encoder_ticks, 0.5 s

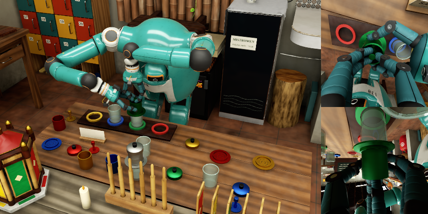R joints 72 65 -47 123 114 -51 -137, 370 -10 886, -22 82 -54, -97 -26 0, 48, tips 0 -32 145, 12 33 146, -12 32 146. L joints 125 43 -76 116 -77 86 19, 369 -11 922, 0 -1 -100, 14 -99 1, 3, tips 0 9 145, 12 -11 146, -12 -12 145. Torso joints 384. Base. Camera 1580 525 1723, -80 -27 -54, -31 95 -2
2867,2789,1511,3451,3350,1468,484,48,0,-32,145,12,33,146,-12,32,146,3472,2536,1182,3370,1176,3029,2260,3,0,9,145,12,-11,146,-12,-12,145,384,0,0,2048

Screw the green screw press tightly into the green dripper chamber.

2864,2789,1510,3450,3349,1469,480,33,0,-2,134,12,9,140,-12,7,139,3430,2526,1230,3378,1154,3074,1554,0,0,-16,129,12,12,134,-12,5,137,384,0,0,2048
